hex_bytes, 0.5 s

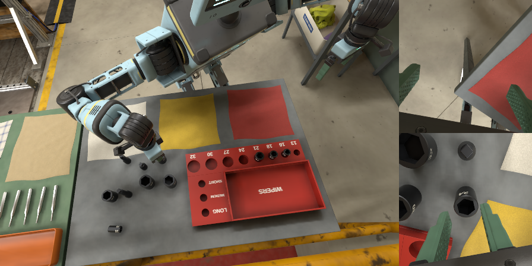R -197 687 233, 0 100 1, -61 0 79, 38. L 437 573 498, 0 100 0, -84 0 -55, 110. Base. Camera 775, -5 91 41, 100 6 0

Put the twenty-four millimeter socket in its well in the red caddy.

7DC7F99358008087E787C800800800800800800000800800800
